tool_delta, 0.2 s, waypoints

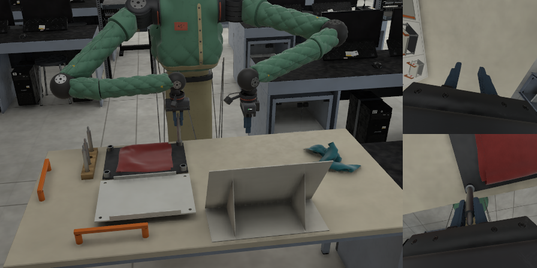R -130 904 1872, 0 100 1, -99 0 -11, 17. L 168 802 1605, 0 100 0, -6 0 100, 38. Base. Camera 1029, -1 46 89, 100 2 0

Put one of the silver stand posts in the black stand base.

R500500515501501500483 L500500500500500500500 B500500500
